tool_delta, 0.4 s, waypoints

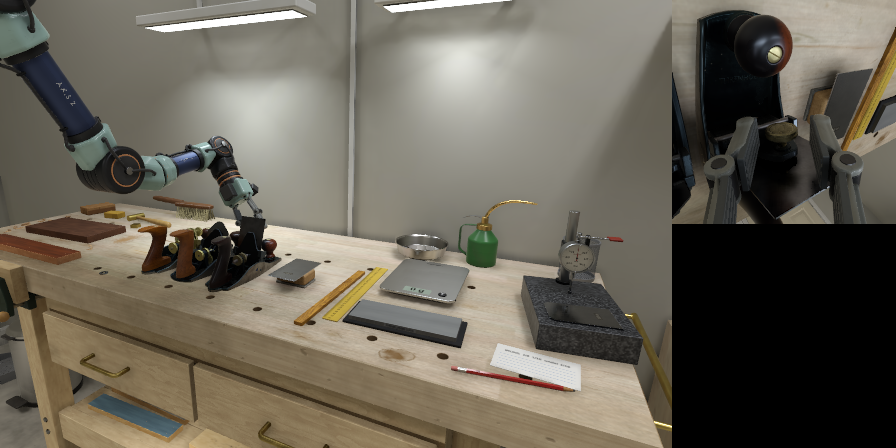R -212 292 1040, 48 81 -34, 81 -56 -17, 37. Base. Camera 391, 0 26 97, 100 -1 0

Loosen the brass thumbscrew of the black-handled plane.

R499498513499497500500 B500500500
